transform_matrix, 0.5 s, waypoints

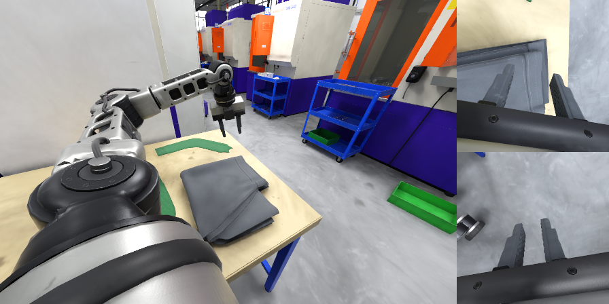R 496 -218 181, 18 2 -98, 85 -50 15, 23. L 406 489 176, 22 2 -98, 86 -47 19, 50. Base. Head 54 34. Camera 91 72 440, 48 67 -57, 81 -58 0
right matrix: 0.489 0.854 0.178 0.496 0.866 -0.500 0.018 -0.218 0.104 0.146 -0.984 0.181; gripper: 0.023
left matrix: 0.452 0.864 0.220 0.406 0.884 -0.468 0.019 0.489 0.120 0.186 -0.975 0.176; gripper: 0.050
base: 0.000 0.000 0.000
head: 0.949 0.601

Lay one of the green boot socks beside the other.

right matrix: 0.489 0.854 0.178 0.496 0.866 -0.500 0.017 -0.218 0.104 0.146 -0.984 0.181
left matrix: 0.250 0.960 0.123 0.314 0.953 -0.267 0.145 0.655 0.172 0.080 -0.982 0.156
head: 0.946 0.601
